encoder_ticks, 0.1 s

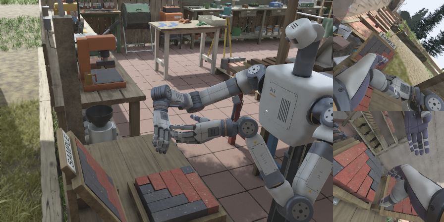R joints 52 31 -35 91 80 -74 -58, 617 -97 231, 38 17 -91, -2 98 18, 85, tips 15 -3 124, 21 97 126, 4 97 126, -13 97 122, -28 98 106. L joints 34 15 -31 127 11 -67 109, 562 -4 378, 43 -89 -16, -90 -44 3, 96, tips 15 12 123, 21 -106 124, 4 -106 125, -13 -107 122, -28 -104 102. Torso joints 781. Base. Camera 977 821 887, -35 -82 -45, -93 37 4
2642,2395,1648,3089,2962,1211,1383,85,15,-3,124,21,97,126,4,97,126,-13,97,122,-28,98,106,2437,2221,1696,3496,2175,1286,3287,96,15,12,123,21,-106,124,4,-106,125,-13,-107,122,-28,-104,102,781,0,0,2048

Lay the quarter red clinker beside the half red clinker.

done
